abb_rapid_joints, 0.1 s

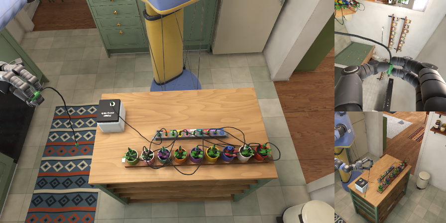R joints 93 99 -79 78 -27 54 69, 689 -885 1565, 83 55 -8, 0 15 99, 3, tips 0 -14 158, 15 10 159, -15 13 160. Torso joints 910. Base. Camera 1198 -736 2071, -45 23 -87, 52 85 -4
MoveAbsJ [92.7,99.5,-78.7,77.7,-26.8,53.8,69.5], vmax, fine, tool0;
g_MoveTo 2.7;
Set_thumb [0.0,-13.6,158.0];
Set_index [15.2,10.5,159.3];
Set_middle [-15.2,12.8,159.8];
Set_torso [910.4];
Set_base [0.0,0.0,0.0];

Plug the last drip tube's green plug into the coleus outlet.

MoveAbsJ [90.1,100.0,-71.1,79.9,-28.4,53.9,57.5], vmax, fine, tool0;
g_MoveTo 0.0;
Set_thumb [0.0,6.8,142.5];
Set_index [15.2,-6.9,148.6];
Set_middle [-15.2,-6.0,148.1];
